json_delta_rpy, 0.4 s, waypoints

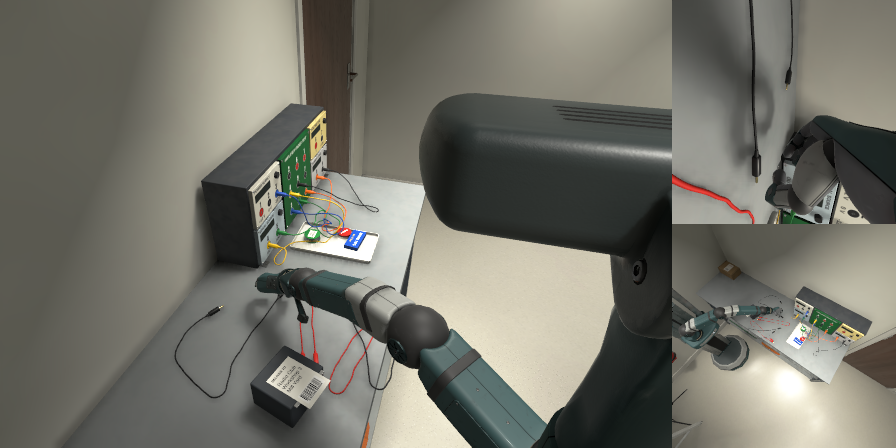R 576 660 42, 73 10 -68, -13 99 0, 11, tips 17 28 106, 17 66 108, 7 43 74. Base. Camera -193 271 857, 78 23 -58, 28 -96 0

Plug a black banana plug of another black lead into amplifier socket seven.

{"arm": {"position": {"x": 3.5, "y": -0.4, "z": -42.4}, "rotation": {"roll": 0.0, "pitch": 0.1, "yaw": -0.3}, "grip": 0.13, "thumb": {"thumb_x": 0.0, "thumb_y": 0.1, "thumb_z": 0.0}, "index": {"index_x": 0.0, "index_y": 0.5, "index_z": 0.2}, "middle": {"middle_x": 0.0, "middle_y": 0.8, "middle_z": -0.7}}}
